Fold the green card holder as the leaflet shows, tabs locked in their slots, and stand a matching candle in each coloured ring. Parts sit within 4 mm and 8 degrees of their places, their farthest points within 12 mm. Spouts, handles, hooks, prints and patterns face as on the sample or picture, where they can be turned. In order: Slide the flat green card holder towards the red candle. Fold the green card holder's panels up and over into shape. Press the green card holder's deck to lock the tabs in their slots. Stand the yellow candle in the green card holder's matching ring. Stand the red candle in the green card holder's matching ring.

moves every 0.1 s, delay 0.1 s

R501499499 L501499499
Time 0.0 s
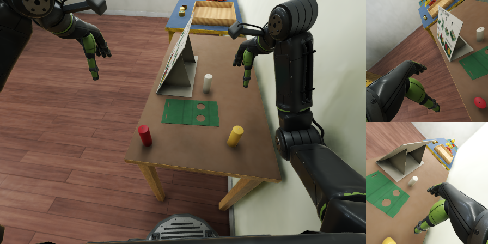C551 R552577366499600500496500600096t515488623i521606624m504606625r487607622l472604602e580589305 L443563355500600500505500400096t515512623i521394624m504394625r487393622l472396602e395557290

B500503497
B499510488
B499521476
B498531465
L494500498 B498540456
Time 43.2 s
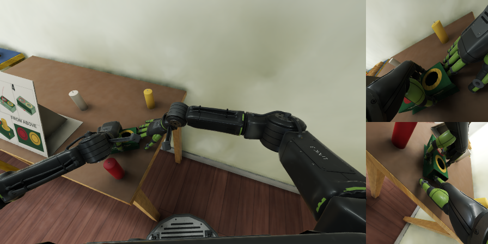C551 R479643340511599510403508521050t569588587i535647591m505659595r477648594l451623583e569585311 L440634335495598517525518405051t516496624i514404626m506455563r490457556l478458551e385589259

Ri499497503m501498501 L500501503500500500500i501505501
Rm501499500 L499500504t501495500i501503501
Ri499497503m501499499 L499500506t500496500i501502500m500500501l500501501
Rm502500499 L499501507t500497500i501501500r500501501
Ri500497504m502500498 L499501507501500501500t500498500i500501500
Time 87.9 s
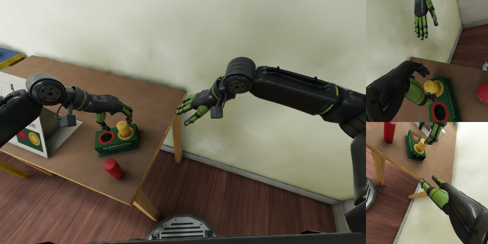C551 R522606339521598501414518547048t569588587i534645595m506655600r477648593l451623583e605562303 L446608333499600501415500448058t515490625i524417625m506416626r490460566l478461559e380575264

L499497456499516500500
L499498456499516500500
L499500457499516500500
L499503458499516500500
L499505464499514500500
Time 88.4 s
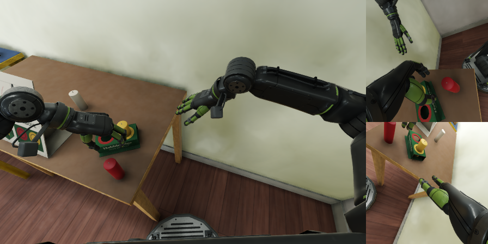C551 R522606339521598501414518547048t569588587i534645595m506655600r477648593l451623583e605562303 L445607310499600501403500475058t515490625i524417625m506416626r490460566l478461559e374567251

L499505474499510500500
L500504485499506500500
L501501493
L501500497500501500500
hold
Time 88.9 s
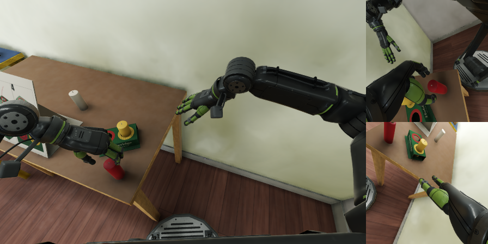C551 R522606339521598501414518547048t569588587i534645595m506655600r477648593l451623583e605562304 L445609300500600500401500489058t515490625i524417625m506416626r490460566l478461559e372562244

hold
hold
L502507500
L503516500t500495500i500505500m500505500
L503522500
L501522500500500500500i500505500m500506500
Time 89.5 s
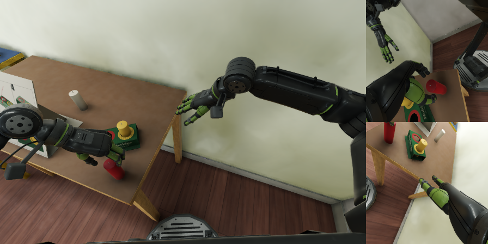C551 R522606339521598501414518547048t569588587i534645595m506655600r477648593l451623583e605562304 L445613301500600500401500489057t515489625i524418625m506417626r490460566l478461559e372564244

L501520499t500496500i500505500m500506500
L501516499t500496500i500505500m500506500
L500508499t500496500i500505500m500506500
L501502499t500496500i500505500m500506500
L501499499t500496500i500505500m500506500
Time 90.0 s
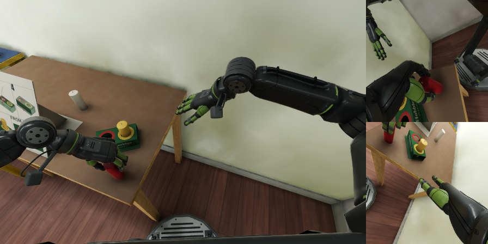C551 R522606339521598501414518547048t569588587i534645595m506655600r477648593l451623583e605562304 L446623301500600500401500489041t515482625i524426625m506427626r490460566l478461559e373567245

Lt500496500i500505500m500501499
Lt499500500i500505500
Li500505500
L501498499t500493499i499503499m500505499
L501491499501496499500t502482496i499506498m500509498r500500497l501500498
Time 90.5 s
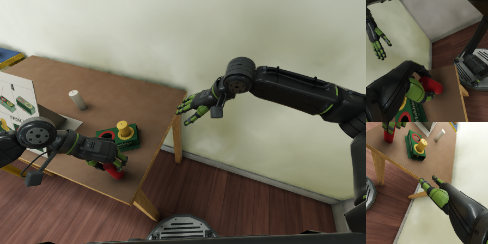C551 R522606339521598501414518547048t569588587i534645595m506655600r477648593l451623583e605562304 L446623301500600500401500489036t515482625i524432626m506429625r490460566l478461559e373567245

L500482499501492498500t502481496
L500472498502488497500t502481496i499507498m500508497r500500497l501500497
L500466499503485496500t502480495i498509497m500510496r500500497
L498467502503483496500t502478494i498510497m500512496l501500498
L495472507503483496500t502475493i498511497m499512496r500500497l500500498
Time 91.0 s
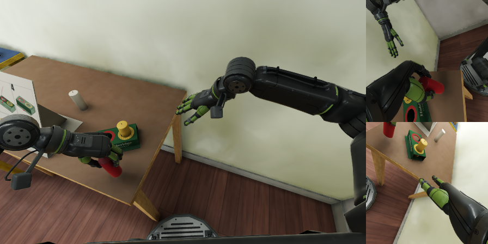C551 R522606339521598501414518547048t569588587i534645595m506655600r477648593l451623583e605562303 L445612301504600503404505472033t515479624i524432625m506430625r490460562l479461556e371557239

L491480513503483495500t502474493i498512497m499513496r500500497l500500498
L486487519503483495500l500500498
L482494524502483496500m500513495r500499497l500499498
L480498527502483496500
L480499528503483496500
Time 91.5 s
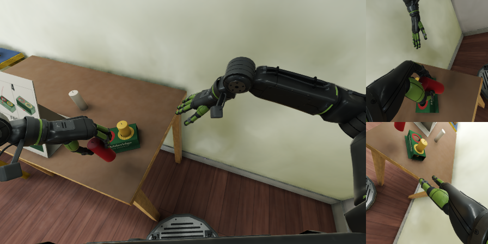C551 R522606339521598501414518547048t569588587i534645595m506655600r477648593l451623583e605562304 L439603310510599510419514443032t516479624i523432625m505431625r490460559l479460553e370546232

L480499528504483496500t501474493r500499499l500499499
L481501527503483496500
L483503525503484497500
L487505519503487498500r499499499l500499499
L491506512502491498500
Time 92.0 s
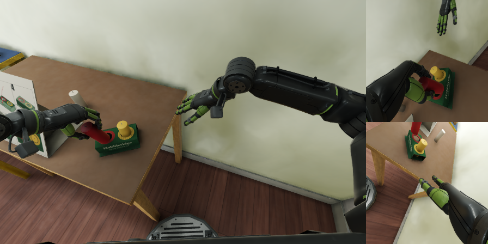C551 R522606339521598501414518547048t569588587i534645595m506655600r477648593l451623583e605562304 L428604326513597519442523422032t515479624i523433625m505431625r490458557l478459552e370548234

L496503505
L499500501501498500500
hold
hold
hold
